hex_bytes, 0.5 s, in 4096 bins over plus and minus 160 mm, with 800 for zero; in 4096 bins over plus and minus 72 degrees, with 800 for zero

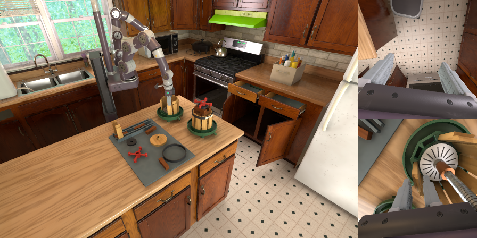R -94 705 1253, 0 100 0, -2 0 100, 26. L -316 505 1856, 1 100 0, -37 1 93, 94. Base. Camera 1777, -2 57 82, 100 3 0

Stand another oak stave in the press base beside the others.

87F7CA713800800800B9A7FC7FE801800800800000800800800
